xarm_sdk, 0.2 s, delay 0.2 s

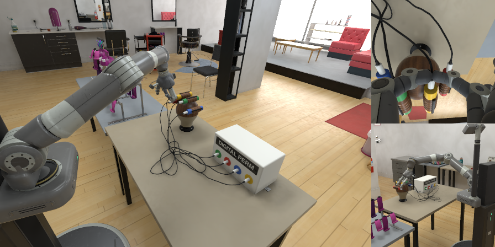R 665 429 224, 25 14 -96, -22 97 9, 0, tips 0 -14 158, 30 113 166, 0 8 160, -30 112 166. Camera 346 -621 724, 32 79 -52, 93 -36 3
arm.set_servo_cartesian([664.5, 429.5, 224.4, 174.9, 15.8, -168.8])
arm.set_gripper_position(0)
arm.move_thumb(0.0, -14.0, 157.6)
arm.move_index(30.3, 112.5, 166.2)
arm.move_middle(0.0, 7.7, 159.9)
arm.move_ring(-30.3, 112.3, 166.4)

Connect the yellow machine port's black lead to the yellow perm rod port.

arm.set_servo_cartesian([672.6, 430.4, 224.3, 174.8, 16.0, -168.9])
arm.move_thumb(0.0, -5.0, 152.6)
arm.move_index(30.3, 109.3, 169.2)
arm.move_middle(0.0, -6.5, 151.0)
arm.move_ring(-30.3, 109.9, 167.9)
